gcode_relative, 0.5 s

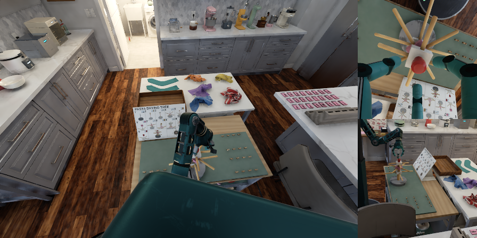R 29 -435 350, 2 0 -100, 98 20 2, 60, tips 0 -39 153, 33 19 152, -33 19 153. Base. Head -75 50. Camera 50 -75 1003, 16 -62 -77, -97 -25 0

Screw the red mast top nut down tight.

G91 G1 X-45.0 Y30.4 Z29.9 A-0.2 B0.6 C16.7 S98.0
M100 (thumb) 0.0 -11.7 -0.1
M100 (index) 10.4 5.8 -0.1
M100 (middle) -10.0 6.2 -0.1
